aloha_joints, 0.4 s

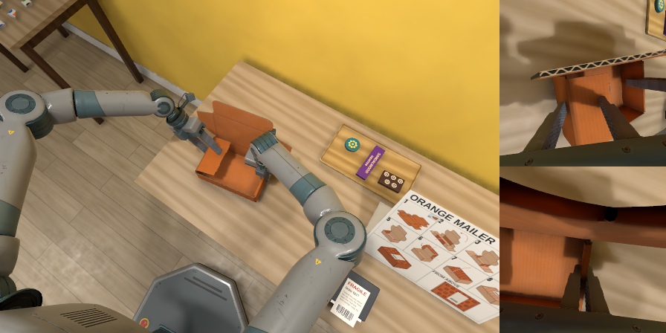R joints 86 21 -109 79 89 -69 59, 676 -114 42, 0 -1 -100, 0 -100 1, 9. L joints 89 33 -113 82 122 -46 32, 678 104 90, -1 -52 -85, 1 -85 52, 65. Torso joints 750. Base. Camera 347 -247 1042, 32 19 -93, 42 -91 -4
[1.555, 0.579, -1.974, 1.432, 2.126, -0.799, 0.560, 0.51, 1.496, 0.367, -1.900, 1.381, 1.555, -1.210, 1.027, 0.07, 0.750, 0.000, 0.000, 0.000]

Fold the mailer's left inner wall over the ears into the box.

[1.725, 0.292, -2.213, 1.400, 1.896, -0.973, 0.960, 0.46, 1.500, 0.370, -1.896, 1.386, 1.560, -1.212, 1.026, 0.00, 0.746, 0.000, 0.000, 0.000]
